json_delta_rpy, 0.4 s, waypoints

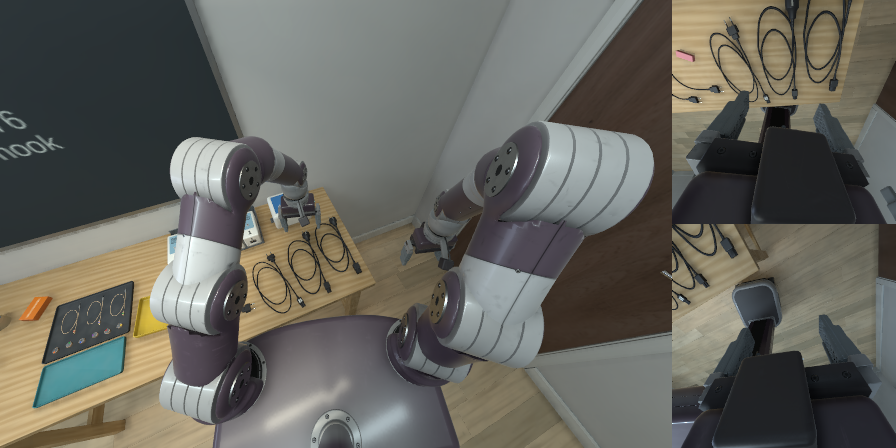R 293 -297 313, 0 0 -100, 0 -100 0, 94. L 467 39 293, 0 0 -100, 0 -100 0, 94. Base. Camera 21 -14 906, 58 -8 -81, -13 -99 0

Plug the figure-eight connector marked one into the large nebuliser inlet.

{"right": {"position": {"x": -3.7, "y": 2.1, "z": 1.5}, "rotation": {"roll": -0.2, "pitch": -0.1, "yaw": 0.0}}, "left": {"position": {"x": -3.5, "y": 2.0, "z": 1.5}, "rotation": {"roll": -0.2, "pitch": -0.2, "yaw": 0.0}}, "base": {"forward": 2.1, "left": -0.2, "turn_left": -0.4}}
